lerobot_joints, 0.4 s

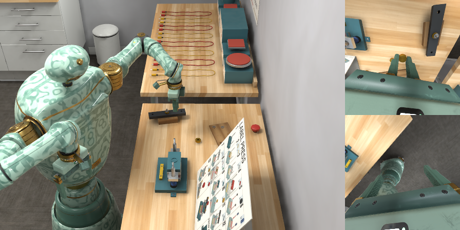R joints 125 64 -85 124 -115 136 -167, 360 -277 1144, 0 0 -100, 0 -100 0, 110. L joints 93 106 -85 136 123 -106 87, 285 433 971, 2 1 -100, -40 92 1, 20. Torso joints 302. Base. Camera 1171 -887 2147, -45 65 -61, 84 55 -3
{"right_j1.pos": 125.4, "right_j2.pos": 64.3, "right_j3.pos": -84.9, "right_j4.pos": 123.9, "right_j5.pos": -114.6, "right_j6.pos": 136.4, "right_j7.pos": -167.2, "right_grip.pos": 100, "left_j1.pos": 92.5, "left_j2.pos": 105.9, "left_j3.pos": -85.3, "left_j4.pos": 136.1, "left_j5.pos": 122.8, "left_j6.pos": -106.1, "left_j7.pos": 87.3, "left_grip.pos": 18, "t1.pos": 301.5, "forward.pos": 0.0, "left.pos": 0.0, "turn_left.pos": 0.0}

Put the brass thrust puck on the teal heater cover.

{"right_j1.pos": 125.7, "right_j2.pos": 64.4, "right_j3.pos": -84.9, "right_j4.pos": 123.8, "right_j5.pos": -114.5, "right_j6.pos": 136.7, "right_j7.pos": -167.5, "right_grip.pos": 100, "left_j1.pos": 91.7, "left_j2.pos": 81.1, "left_j3.pos": -76.6, "left_j4.pos": 133.7, "left_j5.pos": 130.9, "left_j6.pos": -116.8, "left_j7.pos": 94.1, "left_grip.pos": 0, "t1.pos": 299.3, "forward.pos": -0.1, "left.pos": -0.1, "turn_left.pos": 0.0}
